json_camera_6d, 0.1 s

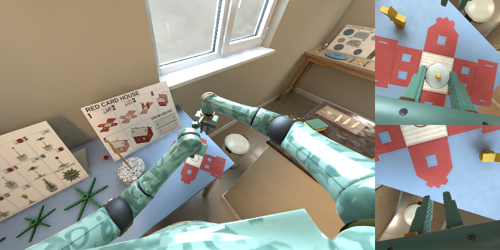R 95 36 702, 0 67 75, -92 -29 26, 20. L 40 120 609, 16 31 94, 92 30 -26, 36. Base. Camera 626, 0 -66 -75
{"right": {"position": [0.095, 0.036, 0.702], "rotation": [-0.396, 0.685, -0.611, -0.918, -0.294, 0.265], "gripper": 0.020}, "left": {"position": [0.040, 0.120, 0.609], "rotation": [0.357, -0.903, 0.238, 0.920, 0.296, -0.259], "gripper": 0.036}, "base": [0.000, 0.000, 0.000]}

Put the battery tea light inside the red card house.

{"right": {"position": [0.095, 0.036, 0.702], "rotation": [-0.396, 0.685, -0.611, -0.918, -0.294, 0.265], "gripper": 0.020}, "left": {"position": [0.039, 0.123, 0.613], "rotation": [0.355, -0.904, 0.239, 0.921, 0.294, -0.256], "gripper": 0.032}, "base": [0.000, 0.000, 0.000]}
